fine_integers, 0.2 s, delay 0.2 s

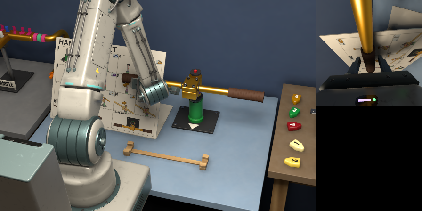R 551 47 971, 74 52 -43, -50 -1 -87, 52. Base. Camera -590 -468 1860, 72 29 -63, 32 -94 -6
55067,4727,97136,-16626,11832,-4278,5217,0,0,0

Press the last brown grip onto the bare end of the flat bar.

54707,4482,97343,-16639,11903,-4278,5215,-7,0,2
